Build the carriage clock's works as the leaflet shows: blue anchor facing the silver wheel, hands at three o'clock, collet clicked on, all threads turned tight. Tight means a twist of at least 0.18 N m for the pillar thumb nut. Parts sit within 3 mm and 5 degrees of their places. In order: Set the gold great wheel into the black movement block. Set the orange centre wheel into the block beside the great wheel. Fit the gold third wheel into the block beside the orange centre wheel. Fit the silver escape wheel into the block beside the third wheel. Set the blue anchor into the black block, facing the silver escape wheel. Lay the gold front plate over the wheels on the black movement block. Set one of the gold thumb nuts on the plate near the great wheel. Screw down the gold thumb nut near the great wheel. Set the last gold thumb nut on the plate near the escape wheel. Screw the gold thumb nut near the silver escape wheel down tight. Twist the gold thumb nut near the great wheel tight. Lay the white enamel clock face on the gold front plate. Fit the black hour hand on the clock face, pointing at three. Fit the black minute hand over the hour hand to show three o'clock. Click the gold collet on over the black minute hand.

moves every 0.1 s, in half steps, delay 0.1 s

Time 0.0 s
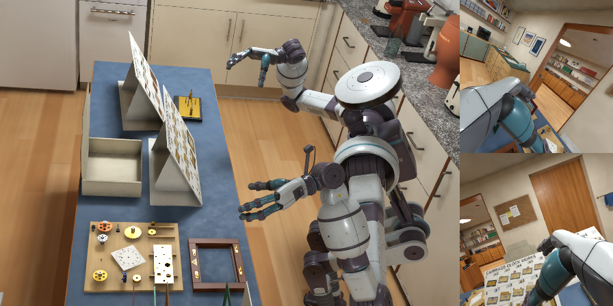C535 R556763755459550424410469529119t521486652i530630654m506630655e632836853 L553766572411543517524511597119t521513652i530370654m506370654e662838544

hold
R500498500 L500498500
R500490500e500490500 L500490500e488500504
R502480500e502480498 L502480500e480498507
R502470500e506472498 L502472500e478490509
R502464500e506466498 L502466500e482480507
R502456500e504458498 L500458500e480472505
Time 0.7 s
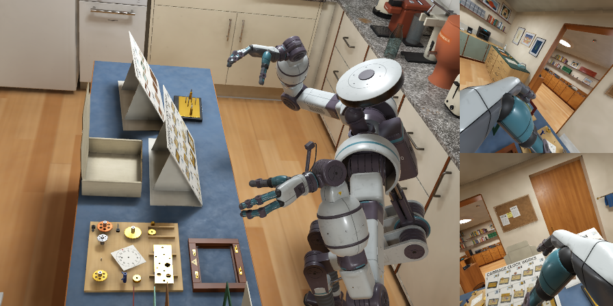C535 R556759755459550424410469529119t521486652i530630654m506630655e632833853 L554762572411543517524511597119t521513652i530370654m506370654e659837545

R500450500e502452498 L500450500e478464503
R500444500e498446498 L500442500e474456503
R500446500500500502500e500448498 L500444500500500500500e480458503
R500452500e504454498 L500454500e486462503
R500458500e504458498 L500458500e490466504
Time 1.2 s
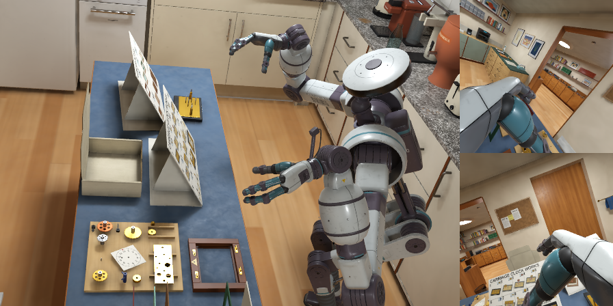C535 R556745755458550424410468529119t521486652i530630654m506630655e632820852 L554749572411543517524511597119t521513652i530370654m506370654e653827546

R500456500e502456498 L500456500e488464504
R500458500e502458498 L500458500e490466504
R500456500e502456498 L500456500e490464504
R502458500e504458498 L500458500e492466506
R502454500e504454498 L500454500500500502500e490462506
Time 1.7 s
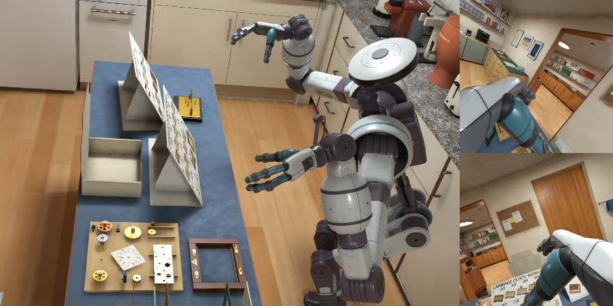C535 R556734755458549424410468529119t521486652i530630654m506630655e633809852 L554738572411543517524511597119t521513652i530370654m506370654e650817547

R502456500e504456498 L500456500e492464506
R500452500e502452498 L500454500e490462504
R500454500e504454498 L502456500e490462506
R500458500e508456498 L502458500e490464506
R502460500e510458498 L500460500e492466506
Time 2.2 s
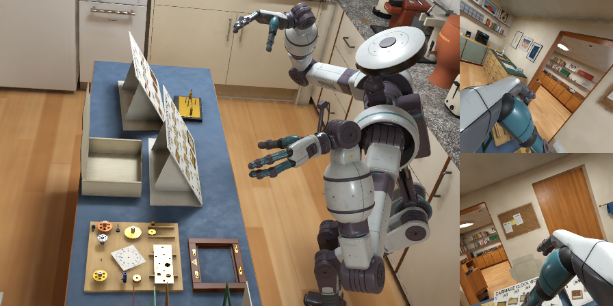C535 R556722755458549424410468529119t521486652i530630654m506630655e634797851 L554726572411542517523511597119t521513652i530370654m506370654e647807548

R502456500e508456496 L500456500e490462506
R502452500e508452496 L502452500e490460506
R500456500e512454496 L502456500e492464508
R500458500502500502500e514456497 L500460500e494466510
R502454500e514452497 L500456500e492464510
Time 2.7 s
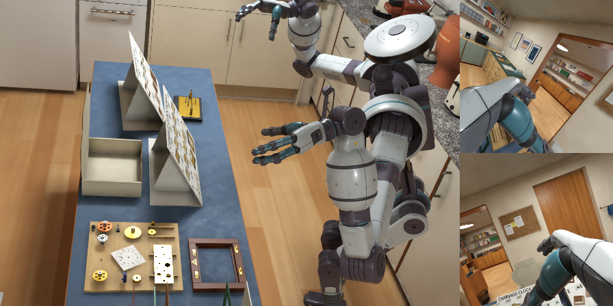C535 R557710755458549424410468529119t521486652i530630654m506630655e636785851 L554714572411542517523511597119t521513652i530370654m506370654e645798549

R502454500e516452497 L502454500e492464512
R502454500e518452495 L502454500e492464512
R500456500e518452493 L500456500e492464514
R500456500e520452493 L500456500e491466516
R498462500e524454493 L500462502e489470520
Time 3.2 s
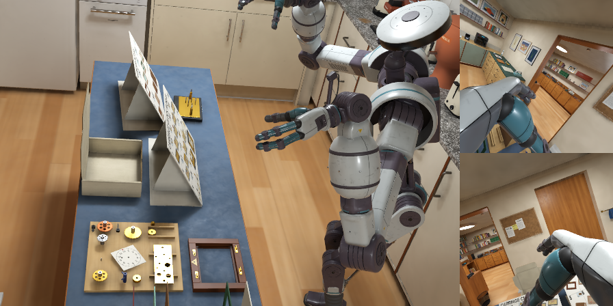C535 R557698755458549424410467528119t521486652i530630654m506630655e641773849 L555702571411542517523511597119t521513652i530370654m506370654e642788552

R498468502e526460491 L498466502e489476524
R496478502498500498500e532466489 L496476502e493482528
R496488502e526478491 L494486502500500498500e491492528
R494498502500502498500e514490493 L494496502500500498500e485500523
R494510502e500504496 L494506502e485506515
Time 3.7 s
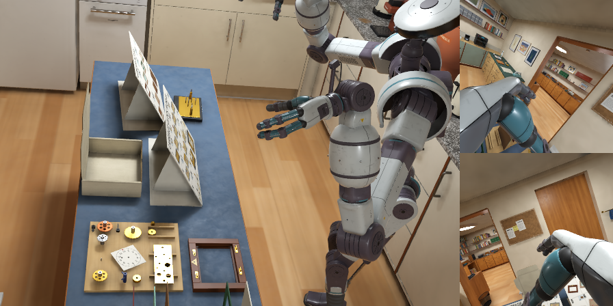C535 R556690755458549423410467528119t521486652i530630654m506630655e648763847 L554694572411542517523511597119t521514652i530370654m506370654e640782559

R498502500500500498500 Le490502506
R500496498 L500496500500500500500
hold
hold
E493502
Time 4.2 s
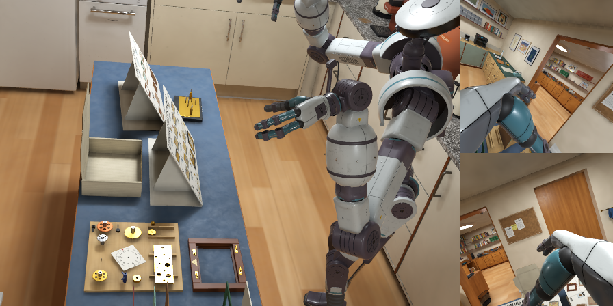C535 R555692755459550424409469529119t521486652i530630654m506630655e648763846 L553696572411543517524511597119t521514652i530370654m506370654e638783561

E471508
E439518
E405527
E382534
E375536
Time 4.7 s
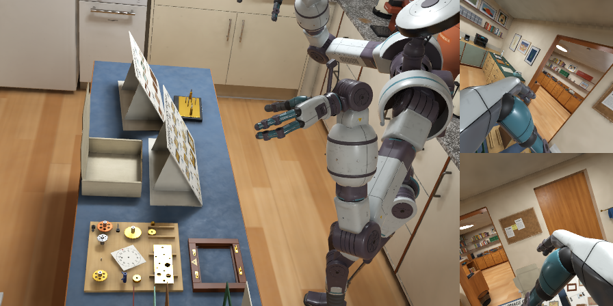C535 R555692755459550424409469529119t521486652i530630654m506630655e648763846 L553696572411543517524511597119t521514652i530370654m506370654e638783561

L502498499 E388532
E417524
hold
hold
hold
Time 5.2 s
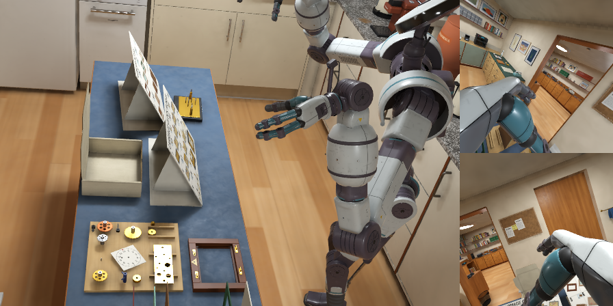C535 R555692755459550424409469529119t521486652i530630654m506630655e648763846 L553695572411543517524511597119t521514652i530370654m506370654e638783561

hold
hold
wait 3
B501502500
B502506501
B503509502
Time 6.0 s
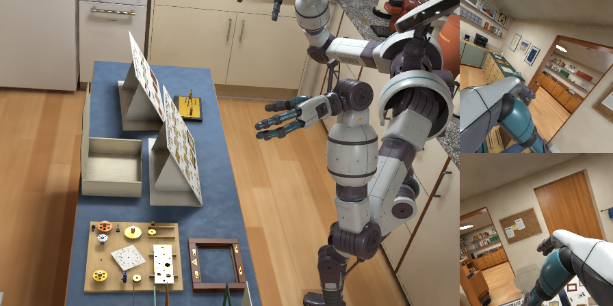C535 R555692755459550424409469529119t521486652i530630654m506630655e648763846 L553695572411543517524511597119t521514652i530370654m506370654e638783560

B503512503
B504515503
B505519503
B506521504
B507524504
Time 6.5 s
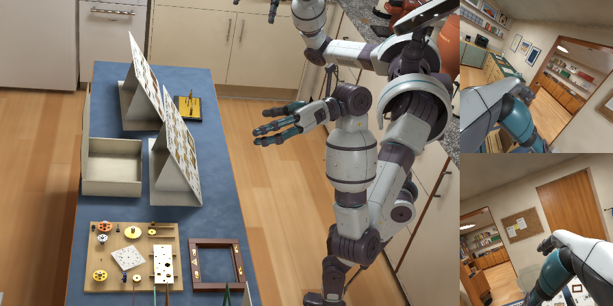C535 R551692746460550423409469528119t521486652i530630654m506630655e643763840 L551695563411543516523511597119t521514652i530370654m506370654e636783554

B508526505
B509529505
B509531506
B509533506
B510535507
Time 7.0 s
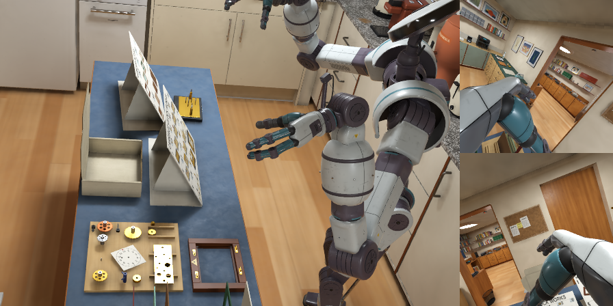C535 R542692728461550422408469526119t521486652i530630654m506630655e631763822 L545695545411543514520511597119t521514652i530370654m506370654e630783536

B511537507
B511538507
B511539507
B511540508
B512541508
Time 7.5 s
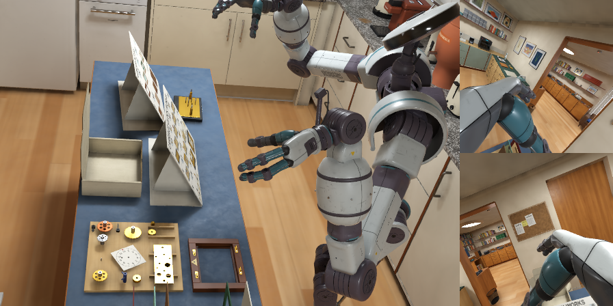C535 R532692708463550422408469524119t521486652i530630654m506630655e621763806 L540695525411543512518511598119t521514652i530370654m506370654e626783520

B512541508
B512542508
B512542508
B512541508
B511540507
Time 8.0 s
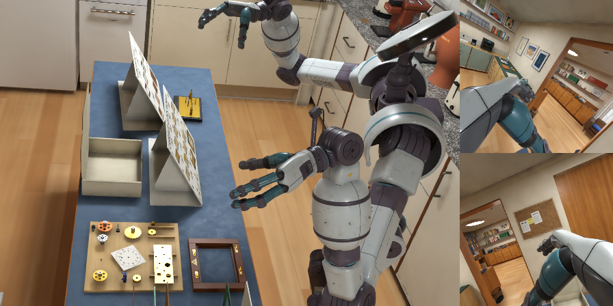C535 R521692683465550421407469521119t521486652i530630654m506630655e607763784 L535695500410543509515511598119t521514652i530370654m506370654e620783498

B511539507
B511539507
B511537508
B510536507
B510534506
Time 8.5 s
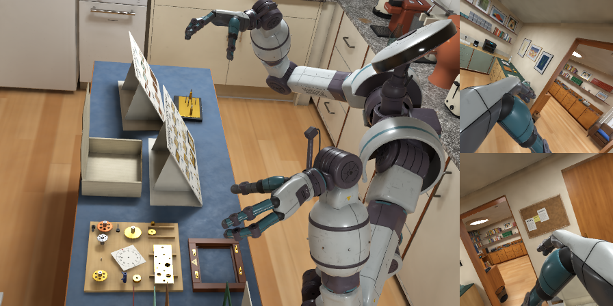C535 R512692659468550420407469518119t521486652i530630654m506630655e595763763 L530695477410543507513511599119t521514652i530370654m506370654e616783477

B509532506
B509530506
B508527505
B507525504
B506522504
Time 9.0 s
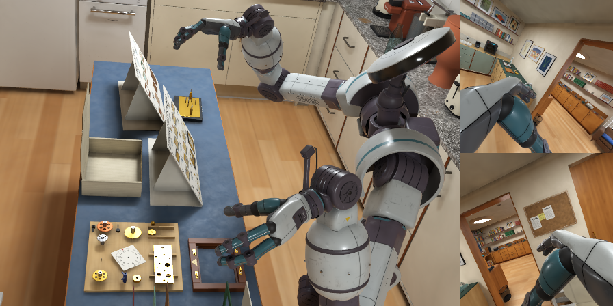C535 R505692641469550419406469517119t521486652i530630654m506630655e585763746 L527695459410543505511511599119t521514652i530370654m506370654e612783461

B506519504
B505516503
B504513503
B503510502
B502507501
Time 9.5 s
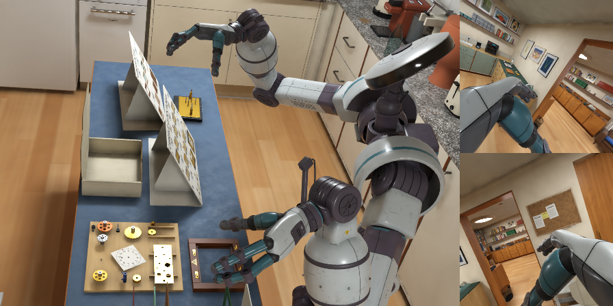C535 R501692631470550419406469515119t521486652i530630654m506630655e580763735 L525696449410543504510511599119t521514652i530370654m506370654e611783451

B501504500
hold
hold
hold
hold
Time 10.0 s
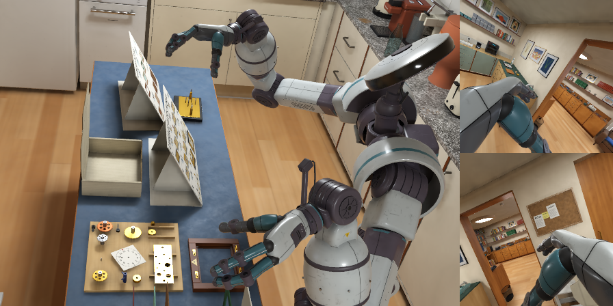C535 R501692630470550419406469515119t521486652i530630654m506630655e579763733 L525695448410543504509511599119t521514652i530370654m506370654e610783449

hold
hold
Rm500499500
Ri497500500m500482500
Ri494500500m500450485
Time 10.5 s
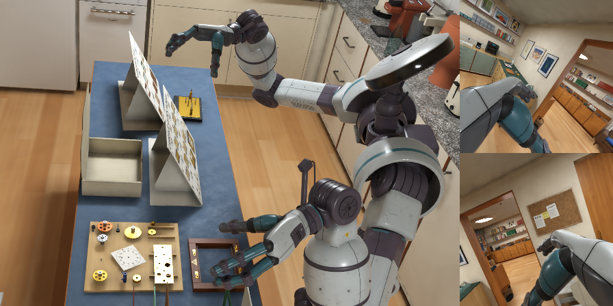C535 R501692629470550419406469515119t521486652i530630654m506629655e579763733 L525695448410543504509511599119t521514652i530370654m506370654e610783449

Ri493500499m502433457
Ri495500499m503447443
Rm503475456
hold
Rm500499494
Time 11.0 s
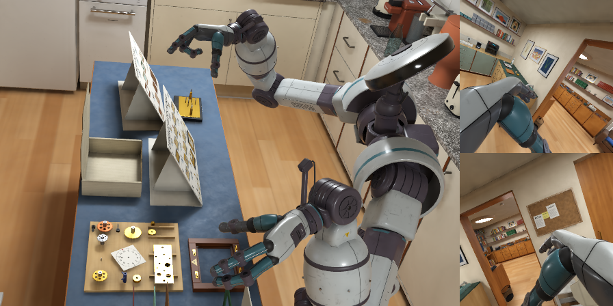C535 R501692629470550419406469515085t521486652i522629653m509555596e579763733 L525695448410543504509511599119t521514652i530370654m506370654e610783449

Rm500500498
hold
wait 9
R494520494509504499500t500502500i499491502
R488542489518508498500t500505501i499488502
R484562482527512497500t500508501i500486501
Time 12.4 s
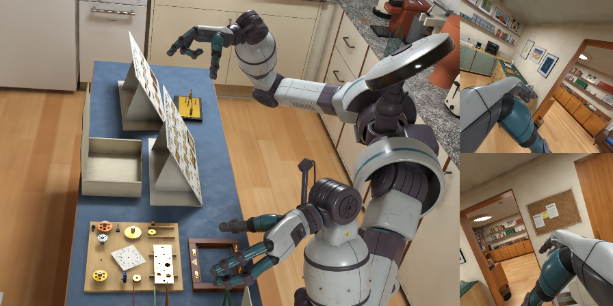C535 R500695629469553421406469516081t522488652i521624654m509554593e579763733 L525695448410543504509511599119t521514652i530370654m506370654e610783449

R480572480532514498500t500509501i500488500
R479580478535516499500t500510500i500489500
R478582476536516496500t500511500i500490500
R478580476536518496500t500511500i500490500
R478580476537518498500t500511500i500489500
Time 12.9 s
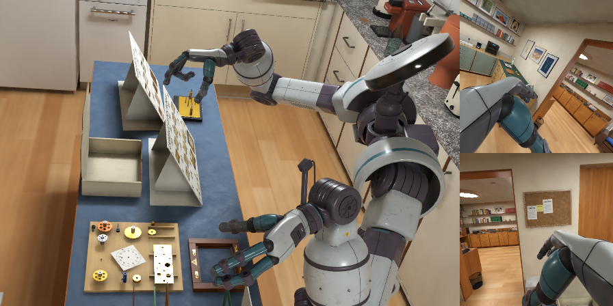C535 R495715624462573444408466518057t522503653i521605654m509554593e576761731 L525695448410543504509511599119t521514652i530370654m506370654e610783449

R478584476537516498500t500511500i500489500
R477584475536516496500t500511500i501489500e465492468
R474588474536516493500t500511500i501489500e463494462
R473594472534516495500t500511500i501489500e463500457
R471598473530516491500t500510500i501489500e468510454
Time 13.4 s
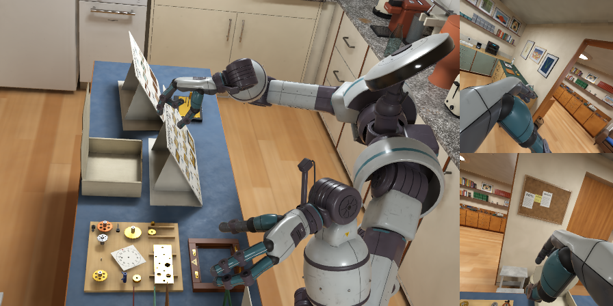C535 R488738619458587476410462520031t522520653i522588654m509554593e567760723 L525695448410543504509511599119t521514652i530370654m506370654e610783449

R470606476523514488500t500510500i501496500e473520453
R470602476516512485500t500510500i501496500e478524455
R472606478510512482500t500510500e485530458
R470602479505512482500t500504499i500493499m500500499e487532458
R471604481504510481500t500499500i499500500m499500500e490534459
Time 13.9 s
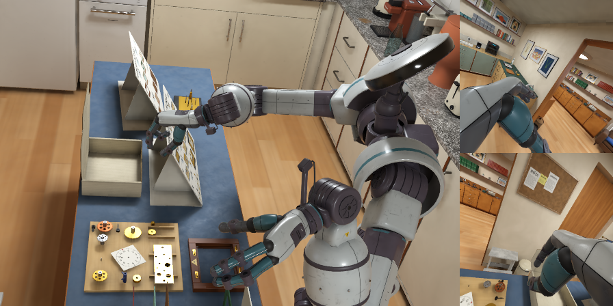C535 R481765614468595495408470525012t522535653i524579655m509554593e561766712 L525695448410543504509511599119t521514652i530370654m506370654e610783449

R471606481504510481500t500501500i500500501m499500500e492536458
R470604479503510482500t500504500i500498500m500500499e494532457
R470604479503510482500t501516496i502486496m501500497e494530457
R471606481501510480500t500501500i500501500m501500500e492532455
R471602481503510482500t499498501e494530454
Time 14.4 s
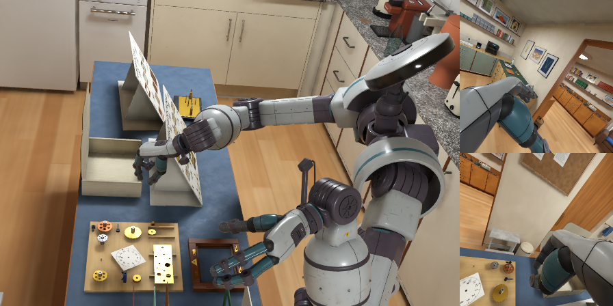C535 R474793609485599500407486533000t522543651i525570653m509554591e559774700 L525695448410543504509511599119t521514652i530370654m506370654e610783449

R475596483502508485500t499494502e496526457
R484576489501506490500e502522473
R495558496
R498528501
R500508500
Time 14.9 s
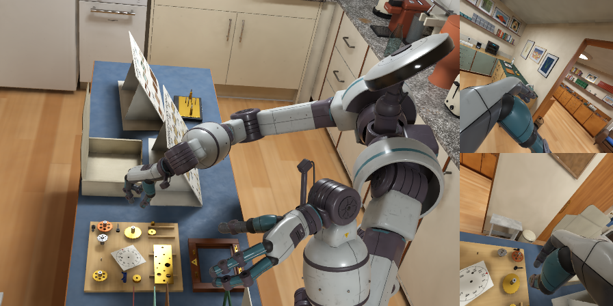C535 R470814606496600502408495538008t521538653i524578655m509554593e559781691 L525695448410543504509511599119t521514652i530370654m506370654e610783449

hold
R502502499
hold
hold
R499520491
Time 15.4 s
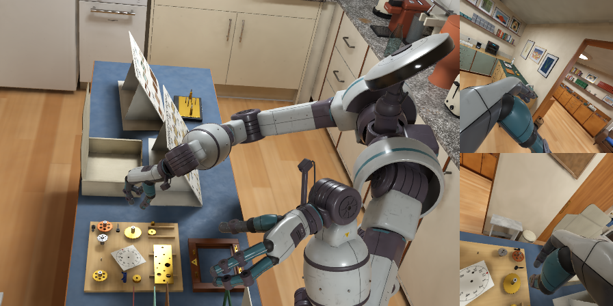C535 R470814606495600502408495538008t521538653i524578655m509554593e559781691 L525695448410543504509511599119t521514652i530370654m506370654e610783449

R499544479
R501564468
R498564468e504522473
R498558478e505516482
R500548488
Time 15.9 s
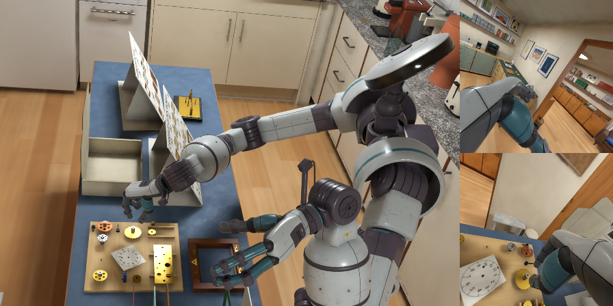C535 R470827600495600502408495538008t521538653i524578655m509554593e560786687 L525695448410543504509511599119t521514652i530370654m506370654e610783449

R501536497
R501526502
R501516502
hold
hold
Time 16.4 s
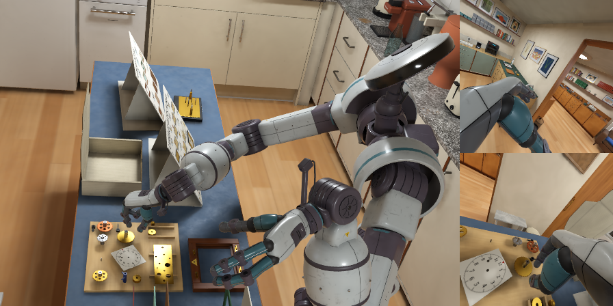C535 R470834599495600502408495538008t521538653i524578655m509554593e562789685 L525695448410543504509511599119t521514652i530370654m506370654e610783449

hold
R488488493
R479480485502500499500
R470484479
R472500478
R479514485
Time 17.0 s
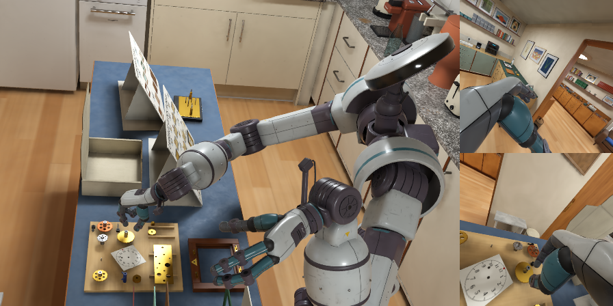C535 R467831597496600503407495538008t521538653i524578655m509554593e559787681 L525695448410543504509511599119t521514652i530370654m506370654e610783449

R490524495
R497530499e503506498
R501526502
R500514500
hold
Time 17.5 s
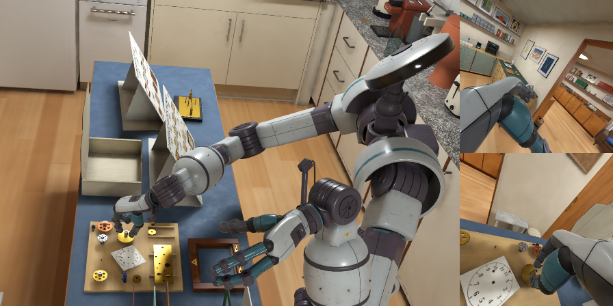C535 R464837595496600503408495538008t521538653i524578655m509554593e559788678 L525695448410543504509511599119t521514652i530370654m506370654e610783449

hold
hold
Rt500502500i500498500
Rt500505500i500495500
hold
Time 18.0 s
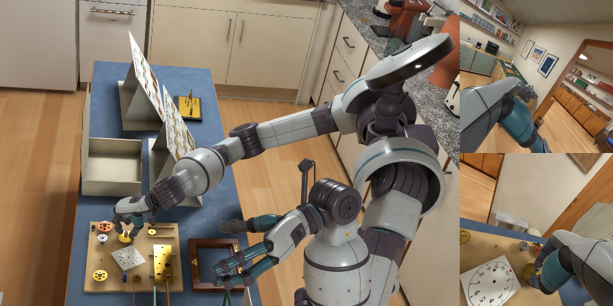C535 R464838595495600503408495538007t521539653i524577655m509554593e559788678 L525695448410543504509511599119t521514652i530370654m506370654e610783449

Rt500505500i500495500
Rt500504500i501495500
Rt500499500i501495500
Rt500502499i500497499
Rt501507498i501494498m500500498
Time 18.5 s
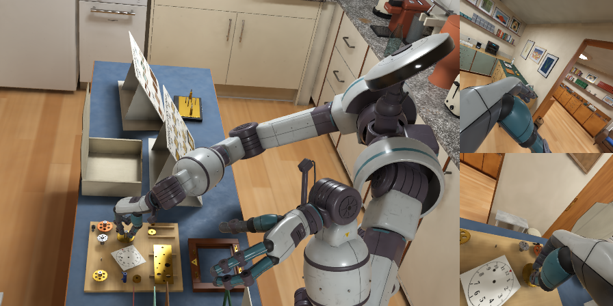C535 R464838595495600503408495538000t521542654i524571656m509554593e559788678 L525695448410543504509511599119t521514652i530370654m506370654e610783449

Rt501513496i501491496m500499496
Ri502490496
Rt502512496i502489496m500500496
Rt502511497m500500496
Rm500500496
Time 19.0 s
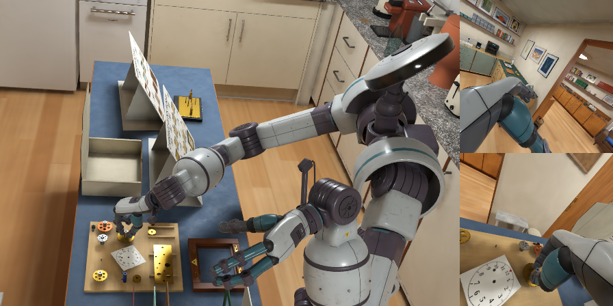C535 R464838595495600503408495538000t521545653i525571655m509554588e559788678 L525695448410543504509511599119t521514652i530370654m506370654e610783449

Rm500500496
hold
R500498500m500500496
R500492500
R500480500
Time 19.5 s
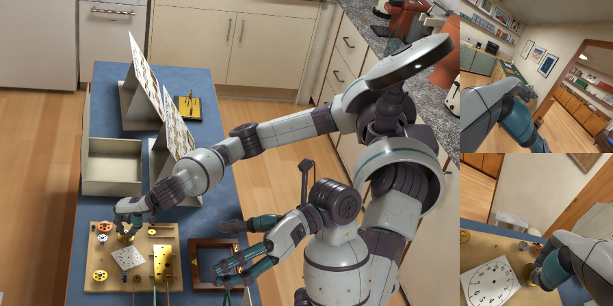C535 R464838595495600503408495538000t521544653i525571655m509554582e559788678 L525695448410543504509511599119t521514652i530370654m506370654e610783449

R500464500m500501498
R504450500
R529444493e493486512
R553448487e498492515
R560464486e505500511
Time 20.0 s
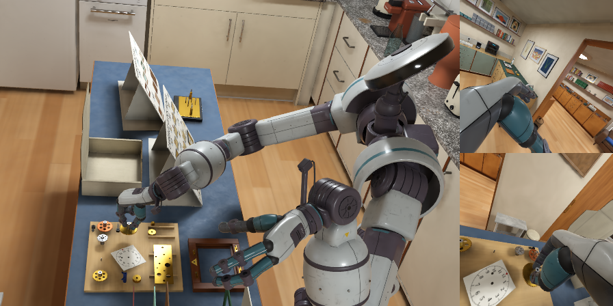C535 R467827594495600502408495538000t522545653i525571655m509555579e558786679 L525695448410543504509511599119t521514652i530370654m506370654e610783449

R549480488e506506506
R529492493e504504502
hold
hold
R499500498
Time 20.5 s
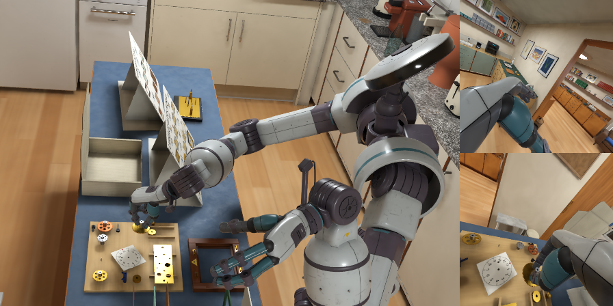C535 R476823592495600502408494538000t522545653i525571655m509555579e559787682 L525695448410543504509511599119t521514652i530370654m506370654e610783449

R502500499
hold
hold
R503500501
hold
hold
